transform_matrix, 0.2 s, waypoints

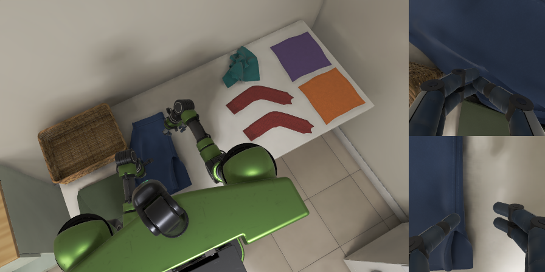R 562 -115 122, 1 1 -100, 4 -100 -1, 45, tips 0 -32 145, 12 30 146, -12 30 146. L 460 117 107, 37 -7 -92, -93 -10 -37, 0, tips 0 3 144, 12 -5 146, -12 -6 146. Base. Camera -54 -60 1560, 34 -12 -93, -41 -91 -3
right matrix: 0.999 0.035 0.007 0.562 0.035 -0.999 0.015 -0.115 0.008 -0.015 -1.000 0.122; gripper: 0.045; thumb: 0.000 -0.032 0.145; index: 0.012 0.030 0.146; middle: -0.012 0.030 0.146
left matrix: 0.063 -0.925 0.374 0.460 -0.993 -0.097 -0.071 0.117 0.102 -0.367 -0.925 0.107; gripper: 0.000; thumb: 0.000 0.003 0.144; index: 0.012 -0.005 0.146; middle: -0.012 -0.006 0.146
base: 0.000 0.000 0.000

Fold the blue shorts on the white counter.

right matrix: 0.982 0.191 -0.001 0.551 0.191 -0.982 -0.001 -0.111 -0.001 0.001 -1.000 0.119
left matrix: -0.121 -0.914 0.386 0.454 -0.991 0.093 -0.091 0.120 0.048 -0.394 -0.918 0.104; index: 0.012 -0.006 0.146
